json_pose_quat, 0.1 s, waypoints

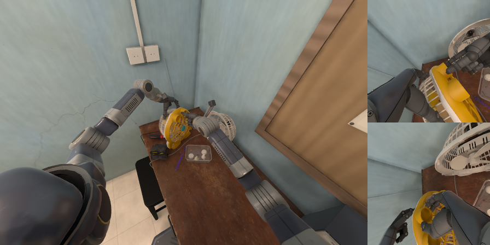R 624 184 235, 37 92 -14, 62 -35 -70, 34, tips 15 25 124, 24 76 125, 5 73 125, -10 40 62, -21 39 56. L 632 271 219, -3 -13 -99, -93 37 -2, 96, tips 16 14 123, 24 -107 124, 6 -108 125, -10 -40 66, -21 -39 60. Camera 111 26 689, 68 22 -70, 31 -95 0
{"right": {"position": [0.624, 0.184, 0.235], "rotation": [0.549, -0.739, -0.150, -0.361], "gripper": 0.034, "thumb": [0.015, 0.025, 0.124], "index": [0.024, 0.076, 0.125], "middle": [0.005, 0.073, 0.125], "ring": [-0.010, 0.040, 0.062], "little": [-0.021, 0.039, 0.056]}, "left": {"position": [0.632, 0.271, 0.219], "rotation": [0.052, 0.560, -0.826, 0.046], "gripper": 0.096, "thumb": [0.016, 0.014, 0.123], "index": [0.024, -0.107, 0.124], "middle": [0.006, -0.108, 0.125], "ring": [-0.010, -0.040, 0.066], "little": [-0.021, -0.039, 0.060]}}

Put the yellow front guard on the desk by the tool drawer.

{"right": {"position": [0.624, 0.185, 0.234], "gripper": 0.019, "thumb": [0.018, 0.055, 0.112], "index": [0.022, 0.057, 0.121], "middle": [0.005, 0.056, 0.119], "ring": [-0.010, 0.040, 0.060], "little": [-0.021, 0.039, 0.054]}, "left": {"position": [0.628, 0.271, 0.210], "rotation": [0.059, 0.558, -0.827, 0.040], "gripper": 0.092, "thumb": [0.018, 0.009, 0.124], "index": [0.024, -0.097, 0.126], "middle": [0.006, -0.099, 0.126]}}
